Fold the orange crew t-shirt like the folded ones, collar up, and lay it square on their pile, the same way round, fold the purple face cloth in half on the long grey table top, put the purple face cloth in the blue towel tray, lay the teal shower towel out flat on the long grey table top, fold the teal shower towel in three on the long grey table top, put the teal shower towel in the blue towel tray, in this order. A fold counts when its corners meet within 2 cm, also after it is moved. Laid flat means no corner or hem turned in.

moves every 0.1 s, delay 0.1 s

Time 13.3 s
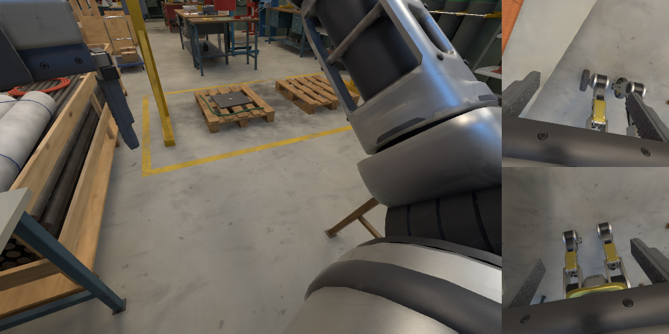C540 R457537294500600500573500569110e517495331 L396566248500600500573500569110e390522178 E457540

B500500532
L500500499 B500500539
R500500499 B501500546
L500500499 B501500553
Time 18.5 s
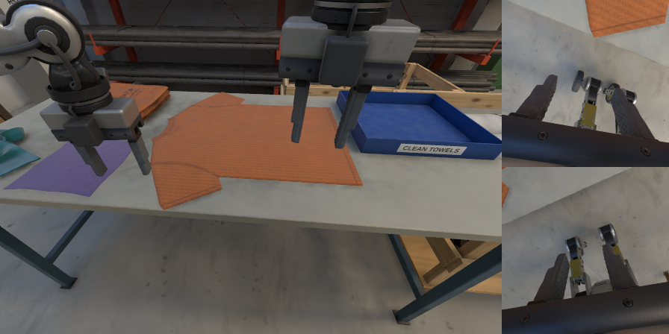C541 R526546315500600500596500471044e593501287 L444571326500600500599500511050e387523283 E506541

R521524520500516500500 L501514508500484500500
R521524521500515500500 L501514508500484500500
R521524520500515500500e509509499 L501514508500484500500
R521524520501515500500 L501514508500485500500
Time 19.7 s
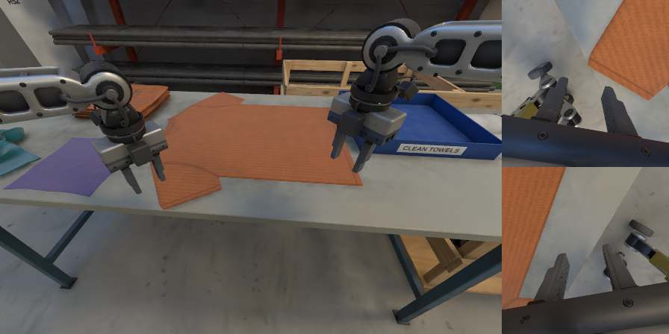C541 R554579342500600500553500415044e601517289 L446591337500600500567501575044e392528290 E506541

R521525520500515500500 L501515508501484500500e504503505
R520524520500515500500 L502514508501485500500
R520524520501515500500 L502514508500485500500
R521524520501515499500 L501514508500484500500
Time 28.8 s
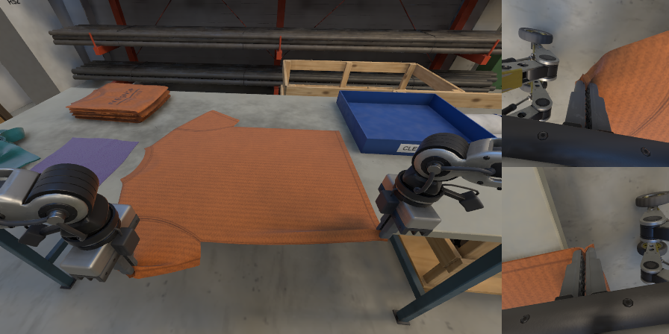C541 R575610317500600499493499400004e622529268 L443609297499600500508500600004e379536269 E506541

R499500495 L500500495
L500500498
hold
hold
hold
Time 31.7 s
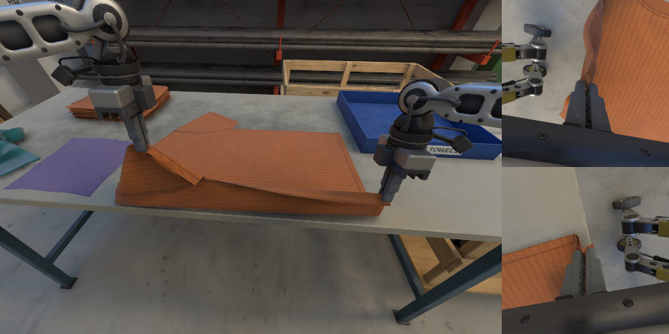C541 R577595333499597476493476403004e610526284 L446568345499599487507513599003e401520297 E506541

R501501510494500501500 L502501528498500500500
R501501510494500500500 L502504527497500500500
R501502510494500500500 L502507527497500501500
R500504509493500500500 L502510527497500501500
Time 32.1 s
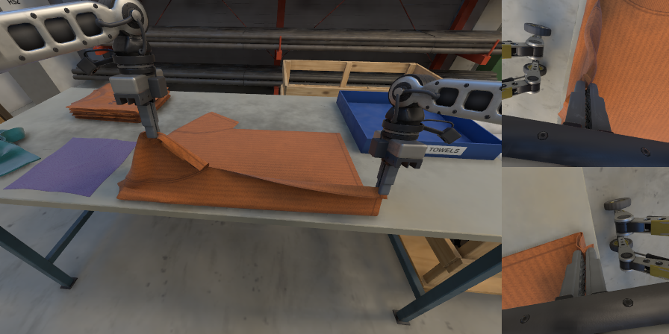C541 R577596338498594467493467406004e603528290 L447570358499598483507517598003e412521305 E506541

R500504507495500500500 L502509521
R500503504497500500500 L501507514499500500500
L500503507
R500500500499500500500
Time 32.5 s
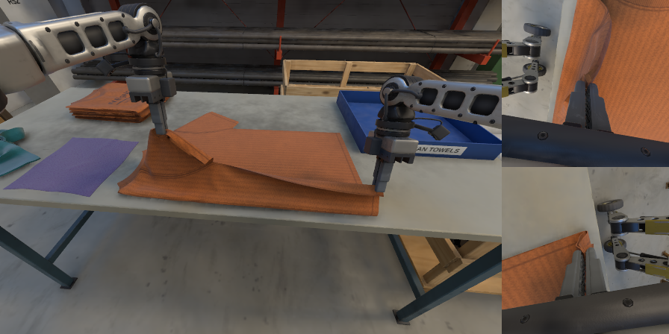C541 R577597340498592462493462408004e598530293 L448573365498598480507520598003e420523309 E506541

hold
hold
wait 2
L500499499
L500500498 B501500500
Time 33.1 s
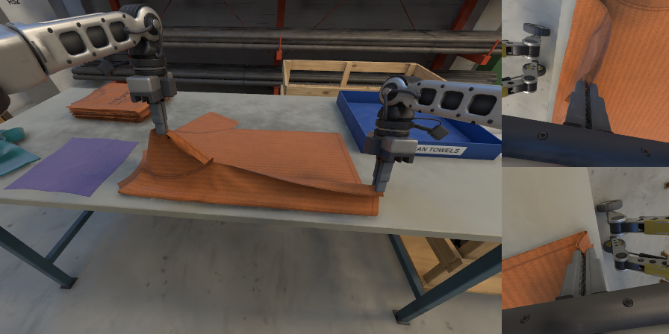C541 R577597340498592461493461408004e598530294 L448573364498598481507519598003e420523309 E506541

R500500498 L499500497 B502500499
R500500497 L499500497 B503500499
R500500496 L500500496 B504500499
R499500495 L499500495 B505500498
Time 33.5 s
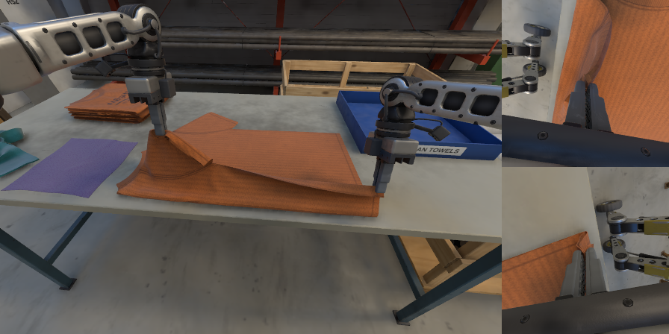C541 R577597339498592461493461408004e599530293 L448573363498598481507519598003e418523308 E506541

R499500495 L498500494 B506500498
R498500494e503494497 L498499493 B507500498
R497500494e503495497 L497500492499499500500 B507500498
R497500493500499500500 L497500491 B508500497
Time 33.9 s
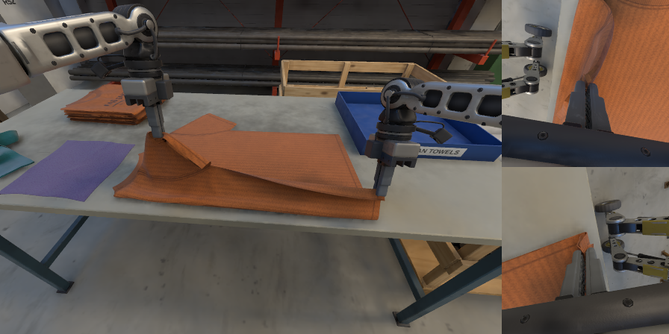C541 R576597336498592462493461408004e601528292 L447573360498598480507520598003e415523307 E506541

R498500491 L497500490 B509500497
R498499491 L497499489 B510500497
R497500491 L496500488 B511500497
R497500491 L496500487500499500500 B511500496
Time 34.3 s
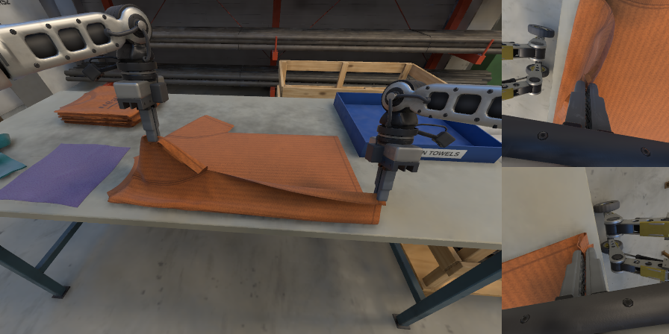C541 R575597332498592462494462408004e604528289 L445573355498598480506520598003e409523304 E506541

R497500490499499500500 L496500487e487497491 B512500496
R496500489 L495500486e488495491 B512500496
R496500488 L495500486e487498490 B513500496
R496500487500499500500 L495500484499499500500 B514500495
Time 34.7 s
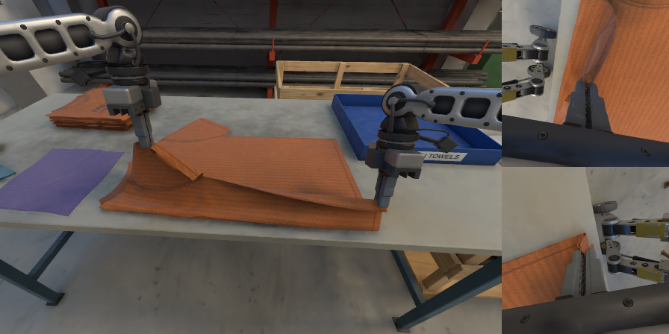C541 R573597327498592461495461408004e606527287 L443573349499598480505520598003e404522300 E506541

R496500488 L495500484 B514500495
R495500488 L495500484500499500500 B515500495
R495499487499499501500 L494499483500499500500 B515500496
R495500487 L494500482500499500500 B515500495
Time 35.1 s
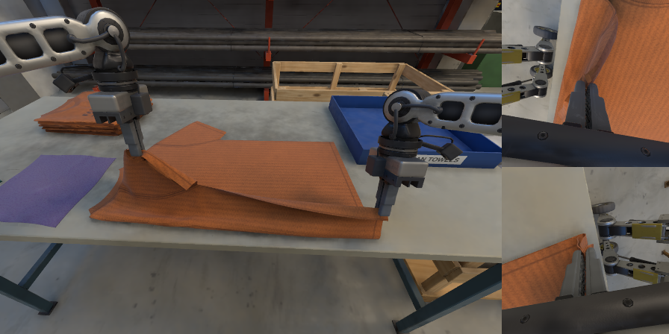C541 R571597322499592461497461408004e609526284 L441573341499598480504520598003e398522295 E506541

R495500486500499500500 L495500481 B516500495
R496500485 L495500482499499500500 B517500495
R495500486499499500500 L494500482499499500500 B517500495
R495500486499499500500 L494500481 B516500494
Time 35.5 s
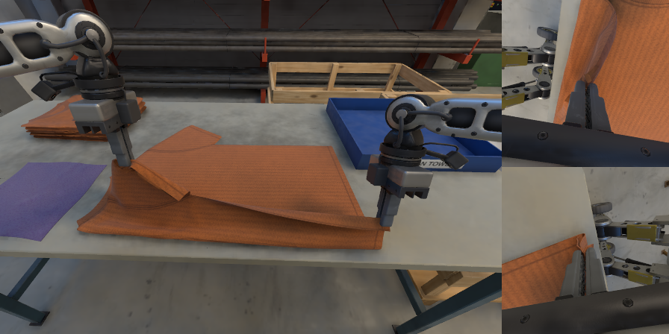C541 R569597315499592461498461408004e612526282 L439573333499598480502520598003e392523289 E506541

R495500485500499500500 L495500480500499500500 B516499494
R496500485500499500500 L495500480 B517499495
R496500485 L494499481499499500500 B517500495
R494500486499499500500e503497496 L493500481499499500500 B517500494
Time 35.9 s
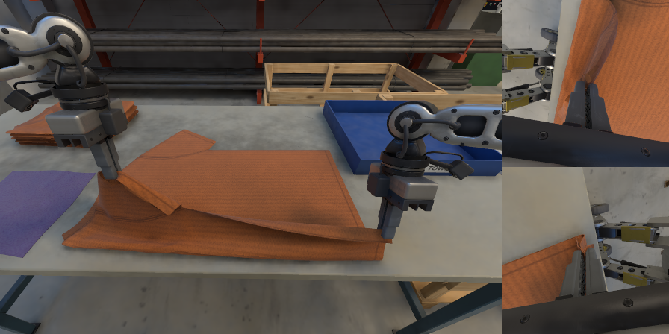C541 R567597309500592461499461408004e614526279 L436573324500598480501520598003e387525283 E506541

R494500485e502497497 L494500481500499500500 B517500494
R495500485500499500500e504498495 L495500481500499500500 B517500495
R496500486500499500500e504499495 L495500481 B516500495
R495500486500498500500e503499496 L494500481499499500500 B516500495
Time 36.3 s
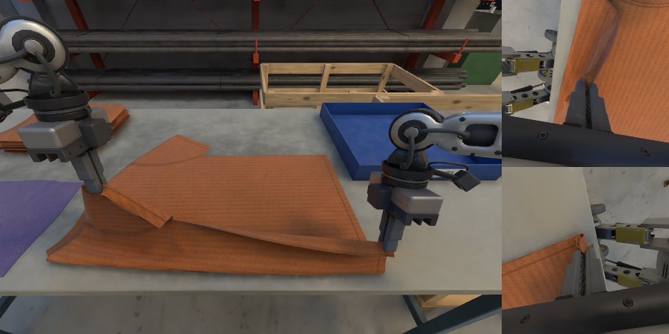C541 R565597302500592461501461408004e616525277 L434573316500598480499520598003e382526276 E506541

R495500485 L495500481 B516500495
R496500486 L495500482500499500500 B516500495
R496500487499499500500 L496500482500499500500 B516500495
R496500487 L496499482500499500500 B515500495
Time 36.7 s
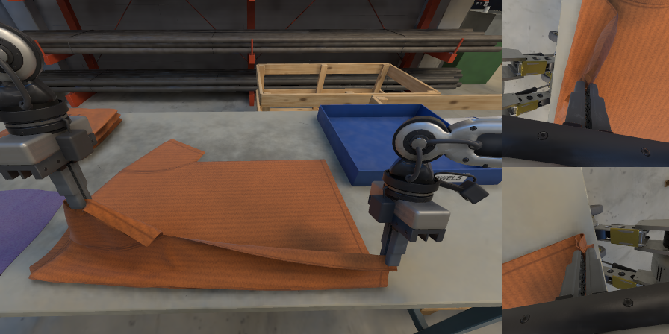C541 R563597296501592461502461408004e617525276 L432573307500598480498520598003e379528270 E506541

R496500487 L496500483500499500500 B514500495
R497499487500499500500 L496500483499499500500 B514500495
R497499488 L496500484499499500500 B514500496
R496500490500499500500 L496500485 B513500496
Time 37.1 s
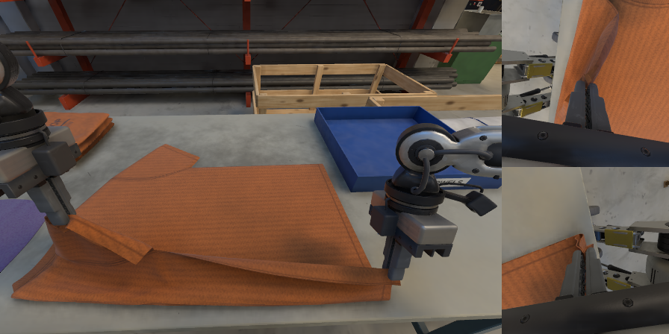C541 R561597290502592461503461408004e618525274 L430573300501598480496520598003e376530263 E506541

R496500490 L496500485500499500500 B512500496
R497500489 L496500486 B512500496
R498500490499499500500 L497500487 B511500496
R498500491 L497500488499499500500 B510500497
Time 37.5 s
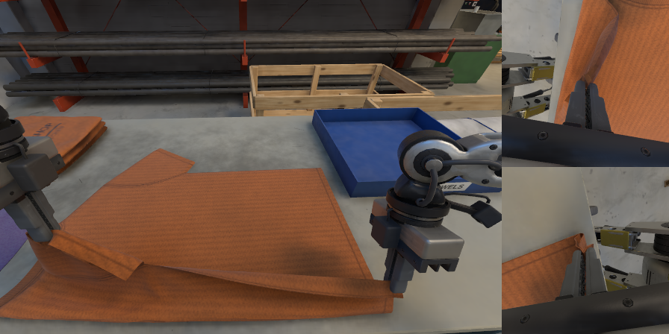C541 R560597286502592461505461408004e619525273 L428573294501598480495520598003e375532257 E506541

R497500491500499500500 L497500488 B510500497
R497500492 L498500489 B509500497
R498500494 L498500491 B508500497
R499500494 L498499492500499500500 B507500498
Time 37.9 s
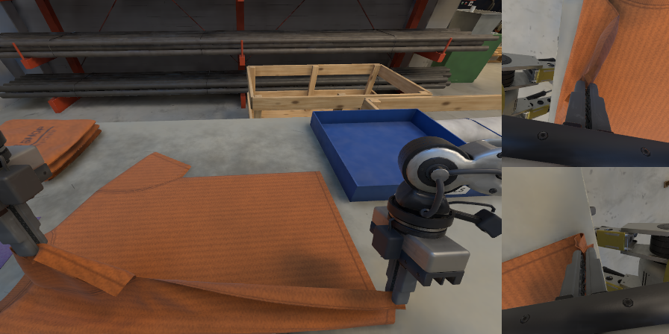C541 R559597283503592461505461408004e619525273 L427573289501598480494520598003e374534253 E506541

R499500495500499500500e501497499 L498500492 B507500498
R498500495e500496500 L498500493 B506500498
R498500496 L498500494 B505500499
R499500497 L499500495 B503500499
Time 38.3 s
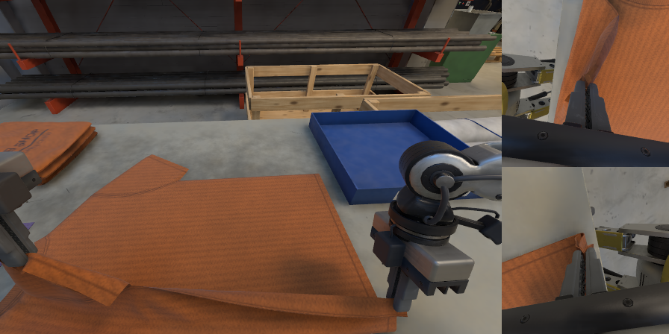C541 R558597280503592461506461408004e619524272 L426573286501598480493520598003e373535250 E506541

R499500498 L499500497 B502500499
R500500498 L500500498500499500500 B502500499
R500500499 L500500499
L499500499
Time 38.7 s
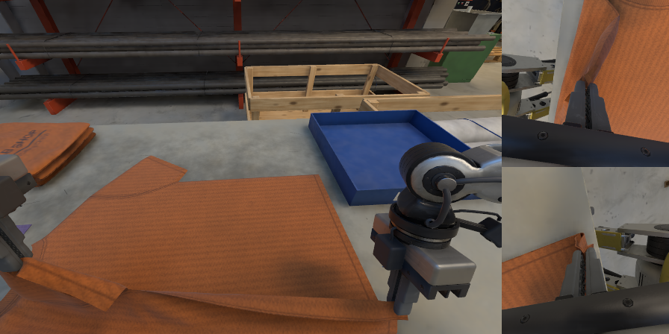C541 R558597280503592461506461408004e619524272 L426573285501598480493520598003e373535249 E506541

R499500500
R499500500500499500500
hold
hold
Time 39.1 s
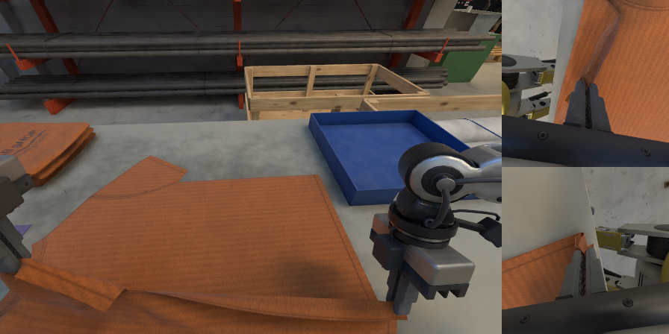C541 R558597280503592462507461408004e619524273 L426573284502598480493520598003e373535248 E506541

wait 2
E502504
E508523
E518552
E527577
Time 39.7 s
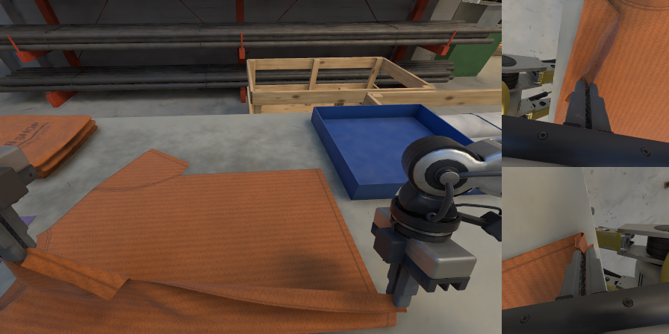C546 R559595279502592462504461408004e620523270 L428571288501598480496520598003e374534253 E507546

E530586
E525571
hold
hold
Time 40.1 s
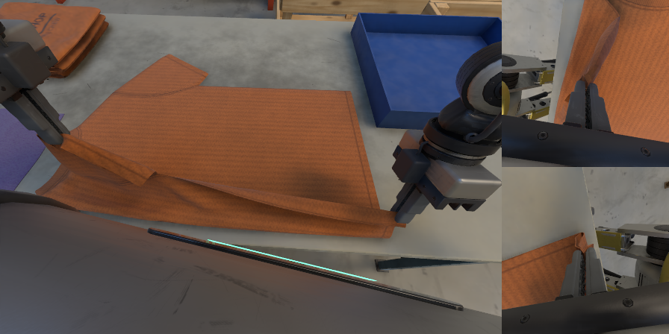C564 R564591275497592462493461408004e623518259 L435567299498598480507520598003e377529272 E514565

hold
hold
hold
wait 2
R500501503498500500500 L500503506498500500500
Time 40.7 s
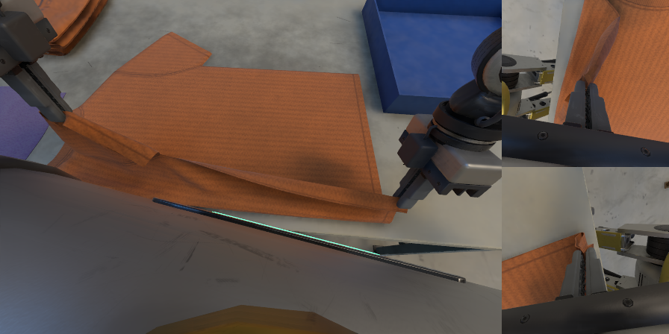C566 R564590275497592462492461408004e623518258 L435567300498598480508520598003e377529273 E514566

R500503505496500500500 L501507512495500500500
R501504508495500501500 L501510516493500501500
R501504508494500501500 L501512519493500501500
R501505508494500500500 L502515519492500501500
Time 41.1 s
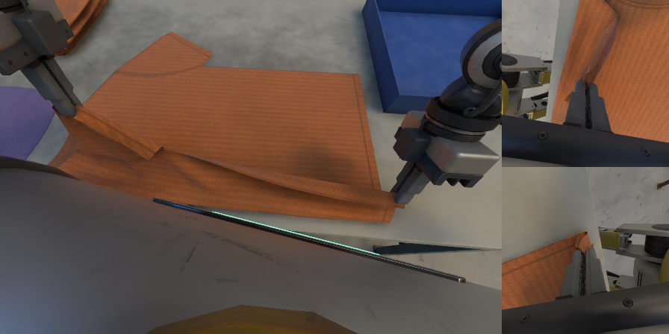C566 R564592278496589455493455411004e622519262 L435571307497596471508529595003e379527280 E514566

R500505508494500500500 L502516519492500500500
R500505508494500501500 L501516517492500500500
R501505507494500501500 L501517516492500501500
R501505506494500500500 L502518516492500501500
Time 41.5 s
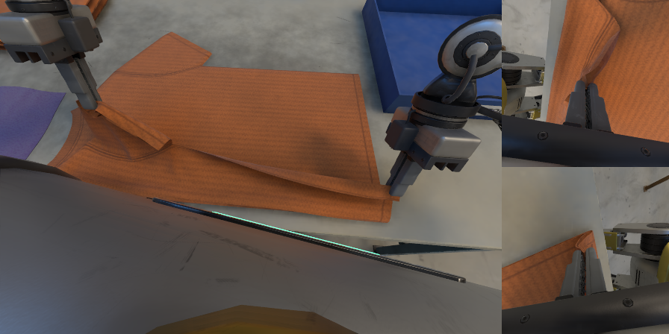C566 R565594281496585447493447416004e619522267 L436578315497591459507541591003e384526290 E514566

R501505506494501500500 L502519515492500501500
R501505505494500501500 L501520513492501500500
R500505505495500501500 L501521513492501500500
R500506504495500500500 L501521512493500501500
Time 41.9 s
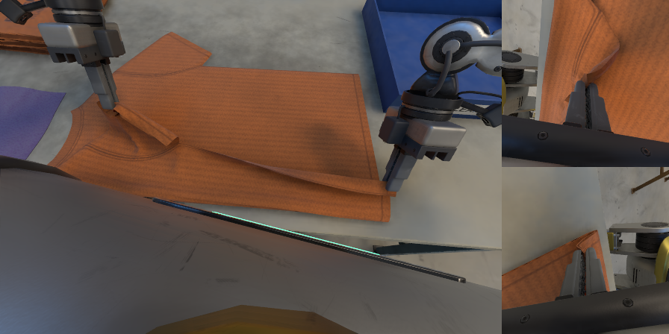C566 R565596284494580440494440421004e616524271 L437587321496585447508553584003e390528299 E514566

R501506504495500500500 L501521511493500501500e514504518
R500506504495500500500 L501522510492500501500e516504518
R500506503495500500500 L501522508492500501500
R501505503496500500500 L500517506494500500500
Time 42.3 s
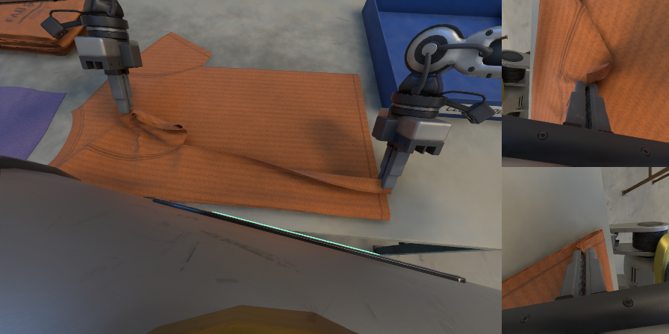C566 R565599285495575434494434426004e613527275 L437597325494578437507563577003e397531307 E514566

R501504502 L500512504496500500500
R500502500499500500500
L500501500
hold
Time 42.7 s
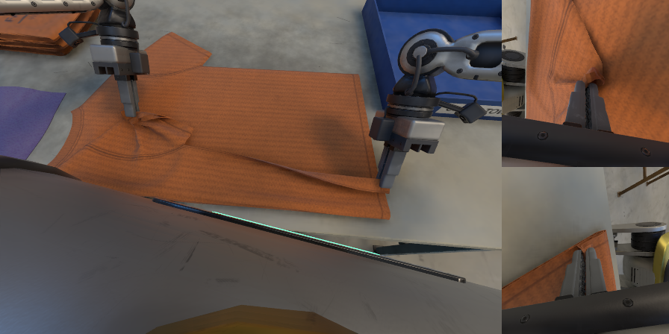C566 R565600286494573432493432427004e613528276 L437600326494575435507566575003e399532309 E514566

L500500500
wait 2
R500499500 L500492496501500500500
R500497499 L499484492502500500500
R499495497501500501500 L498477488504500500500
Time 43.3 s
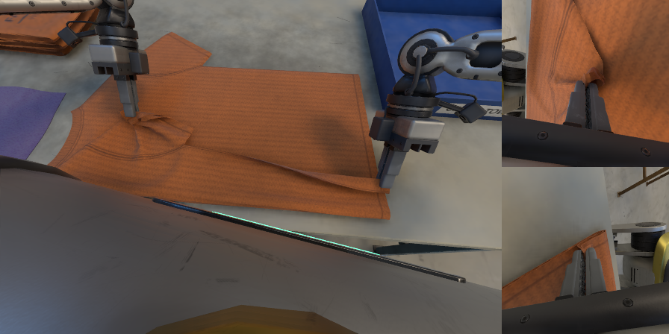C566 R565600286494573432493432427004e613528276 L437598325494576436507564576003e397531307 E514566

R499495496 L498474484504500500500
R500496496501500500500 L499473483504500499500
R500496497 L498473483504500499500
R500495497501500500500 L498474482505499499500
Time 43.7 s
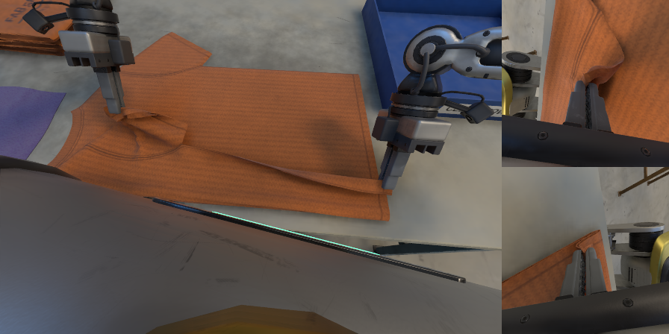C566 R565598284494575434494433426004e614526274 L436586319495581441507559581003e389528298 E514566

R499495496 L498475480505499499500
R499496496501500500500 L498475479505500497500
R500496495502500500500 L498475479505500496500
R500496495502500500500 L498476478505500495500
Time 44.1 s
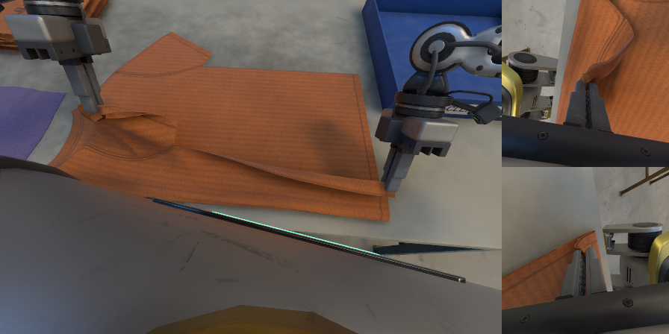C566 R565596283494576435494435424004e616525272 L435575310498586449509551586003e383527287 E514566

R499496496502500500500 L497477478505500495500
R499496496502500499500 L497479477505500495500
R499496495502500499500 L497481475505499495500
R499496494503500500500 L497483474504499494500
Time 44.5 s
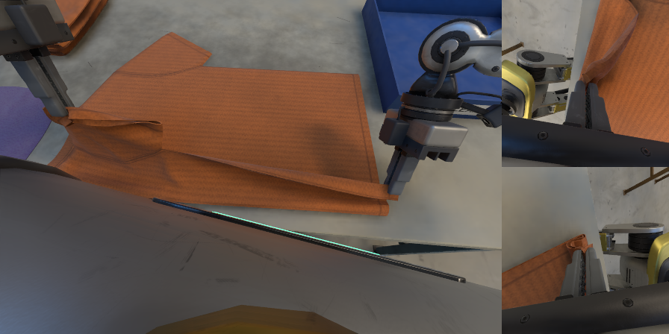C566 R564594280495578438493438422004e617524270 L434565299505590457512543590003e378529274 E514566

R499497494503500500500e504493494 L497485473503499493500
R499497494503500500500 L497487471503499492500e496517467
R499497493503500500500 L496488471503500493500e496518466
R499498494502500500500 L497491477503500495500e498509471
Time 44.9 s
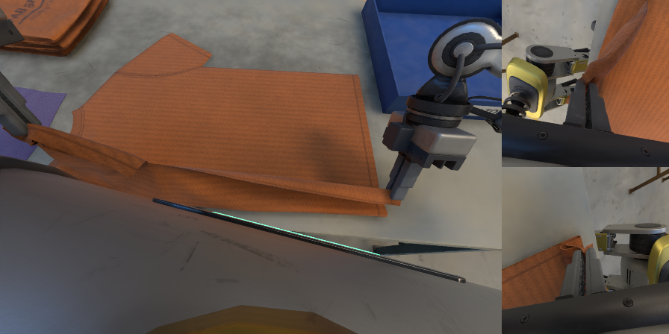C566 R564593278495581442494442419004e619522267 L433559287516591462515536592003e375535259 E514566

R500499497501500500500 L498495484501500496500e500501478
L499498492500500498500e500500488
R500500499
hold
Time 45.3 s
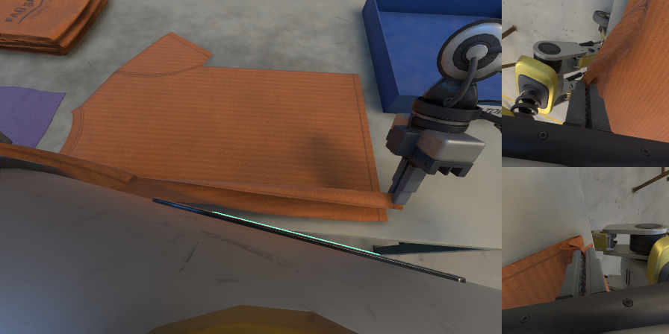C566 R564592276495582443494443418004e620521266 L432557281520591464516533593003e375535253 E514566

hold
hold
hold
hold
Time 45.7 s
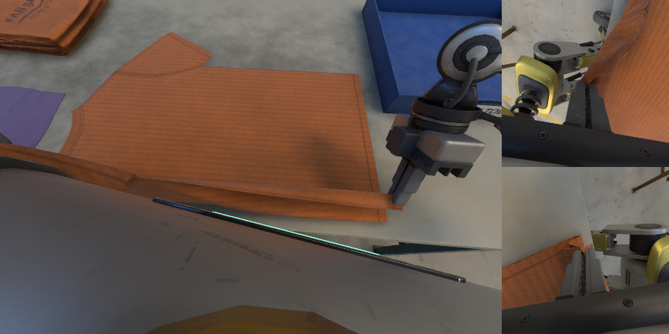C566 R564592276495582443494443418004e620521266 L432557281520591464516533593003e375535253 E514566

hold
hold
hold
R500499500501500499500
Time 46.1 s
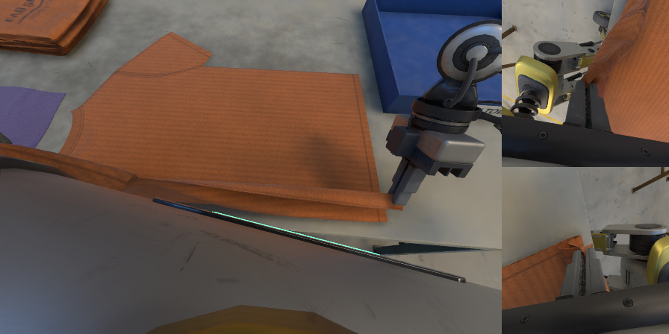C566 R564592276495582443494443418004e620521266 L432557281520591464516533593003e375535253 E514566

hold
R500500500500500500500
hold
hold
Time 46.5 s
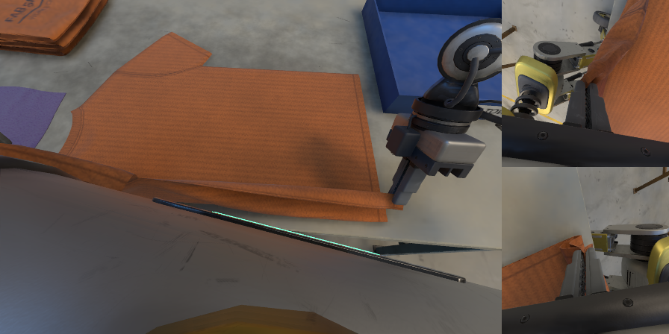C566 R564592276495582444493443418004e620521266 L432557281520591464516533593003e375535253 E514566

hold
R501501501 L501506503500500501500
R501502501499500500500 L501512507499501502500e499491503
R500503501 L501517511497501504500
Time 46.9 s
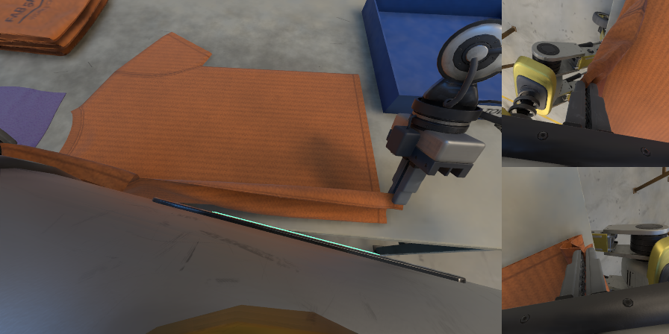C566 R564593277495582443493443418004e620521266 L432559282519591463516534593003e375533254 E514566

R500503501499500500500 L501520514497501505500
R501504502499500500500 L501522515497501505500
R501504502498500500500 L502521515497501505500
R500503502 L502519516497500505500
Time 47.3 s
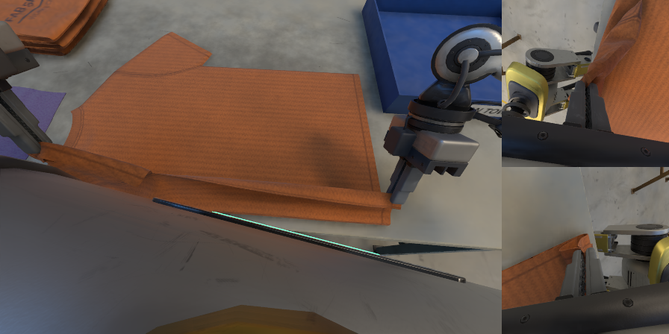C566 R564594277495581442493441419004e619522267 L433569289511590458514541590003e375530263 E514566

R500503503498500500500 L502519518497500505500
R500503503 L502519518497501505500
R500503503498500500500 L502518518497501505500
R500503503 L502517518496500504500
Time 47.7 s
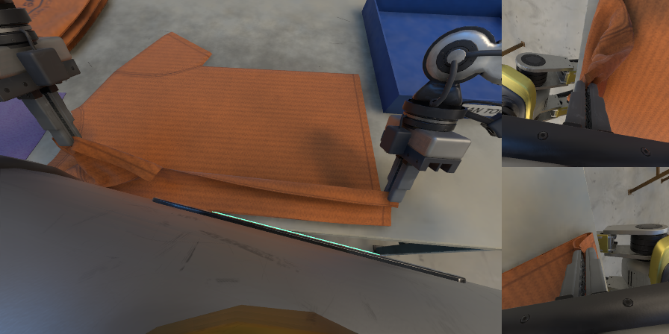C566 R564595278495579439493439421004e618524269 L434577297503588453512547588003e378529275 E514566

R500503503498500500500 L502517519496500504500
R501503504 L502517519496500504500
R501503504498500500500 L502517519496500503500
R500503504498500500500 L502517519496501502500
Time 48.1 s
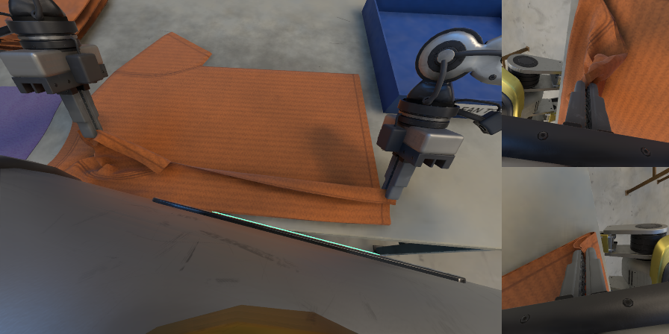C566 R564597280495578437493437422004e617525271 L435585305499585447509553584003e382530287 E514566

R500502504498500500500 L502517519496501502500
R501502504498500500500 L502517519496500502500e512501522
R500503504498500500500 L502517519496500501500
R500503505498500500500 L502515520496500501500
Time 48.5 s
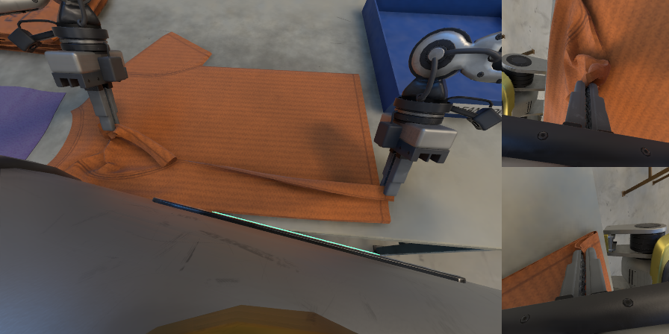C566 R564598282495576435493435424004e615526273 L436592314496581441508559580003e388531297 E514566

R501503505 L502515520496500502500
R501503505498500500500 L502514521496500501500
R500504505 L502512521496500500500
R500503505499500500500 L501509517497500500500
